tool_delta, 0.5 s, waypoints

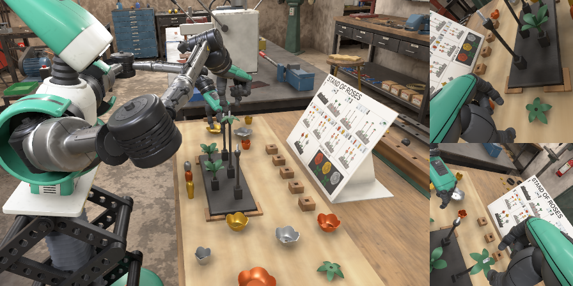R 35 323 907, 0 100 6, 68 -5 73, 21, tips 15 21 125, 15 71 125, 7 43 70, -10 41 62, -22 40 56. L -12 504 1161, 2 100 -2, -65 3 76, 25, tips 15 -20 124, 15 -76 126, 6 -44 75, -10 -40 66, -22 -39 59. Base. Camera 598, -2 44 90, 100 4 0

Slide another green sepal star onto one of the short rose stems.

R422471524500499503499t500501500i500500500m500500504r500500503l500499503 L533491530501501526495t500498500i500505500m501500500r500499500l500500499 B500500500
